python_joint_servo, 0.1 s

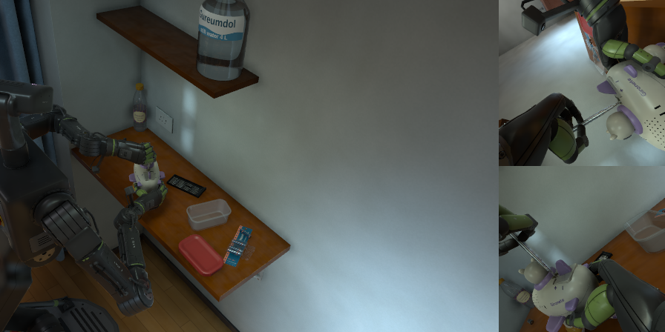R joints 20 30 -59 117 -32 -43 149, 463 20 81, 44 88 -20, 89 -45 -1, 73, tips 15 3 125, 21 93 125, 4 90 125, -12 85 121, -28 104 102. L joints 67 35 -77 134 4 -70 -14, 486 28 231, 97 16 -21, -15 99 8, 0, tips 17 -39 105, 19 -56 107, 7 -46 63, -10 -44 56, -22 -42 50. Torso joints 399. Base. Camera -292 -1062 1271, 61 49 -62, 71 -70 14
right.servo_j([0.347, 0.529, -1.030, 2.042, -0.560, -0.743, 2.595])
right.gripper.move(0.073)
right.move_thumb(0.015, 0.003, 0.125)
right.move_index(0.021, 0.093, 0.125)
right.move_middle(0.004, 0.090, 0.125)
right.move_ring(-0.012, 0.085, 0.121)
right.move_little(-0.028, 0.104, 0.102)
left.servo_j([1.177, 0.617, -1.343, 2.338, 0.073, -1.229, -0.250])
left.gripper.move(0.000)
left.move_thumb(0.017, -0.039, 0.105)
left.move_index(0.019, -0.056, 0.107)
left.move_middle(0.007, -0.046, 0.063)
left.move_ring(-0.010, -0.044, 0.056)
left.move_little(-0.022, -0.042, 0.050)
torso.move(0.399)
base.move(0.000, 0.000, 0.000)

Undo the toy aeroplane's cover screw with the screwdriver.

right.servo_j([0.346, 0.529, -1.030, 2.042, -0.564, -0.741, 2.595])
right.gripper.move(0.058)
right.move_thumb(0.018, 0.057, 0.112)
right.move_index(0.020, 0.056, 0.121)
right.move_middle(0.005, 0.071, 0.122)
right.move_little(-0.028, 0.105, 0.101)
left.servo_j([1.150, 0.370, -1.369, 2.260, -0.097, -1.698, -0.192])
left.move_thumb(0.023, -0.065, 0.086)
left.move_index(0.027, -0.028, 0.079)
left.move_ring(-0.010, -0.044, 0.055)
left.move_little(-0.022, -0.042, 0.051)
